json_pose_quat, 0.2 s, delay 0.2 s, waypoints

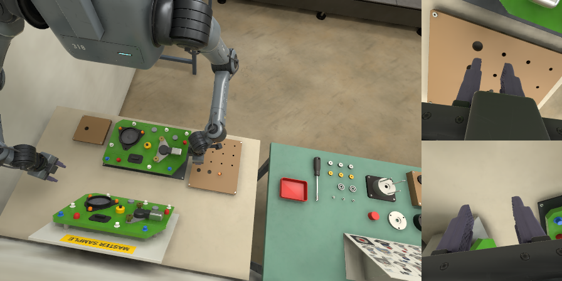R 370 -285 151, 0 0 -100, -99 15 0, 54. L 190 295 100, 0 0 -100, -99 -13 0, 29. Base. Camera 540 354 1135, -40 -1 -92, -15 99 5
{"right": {"position": [0.370, -0.285, 0.151], "rotation": [0.001, 0.653, -0.758, -0.002], "gripper": 0.054}, "left": {"position": [0.190, 0.295, 0.100], "rotation": [0.001, 0.751, -0.661, 0.002], "gripper": 0.029}, "base": [0.000, 0.000, 0.000]}

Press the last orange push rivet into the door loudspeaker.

{"right": {"position": [0.370, -0.284, 0.152]}, "left": {"position": [0.214, 0.384, 0.087], "rotation": [-0.001, 0.768, -0.641, -0.002]}, "base": [0.000, 0.001, 0.000]}
